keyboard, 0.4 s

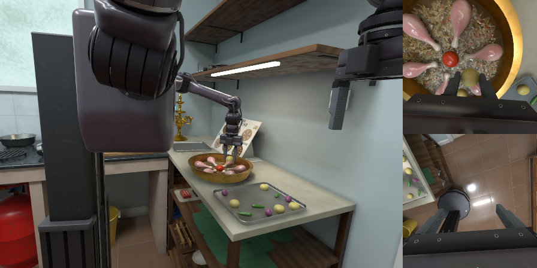R 255 36 298, 0 100 0, 16 0 -99, 110. L 165 310 1007, 0 100 0, 90 0 -43, 39. Base. Camera 410, 1 19 98, 100 -5 0

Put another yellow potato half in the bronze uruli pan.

L> a16 f1 w89 x1
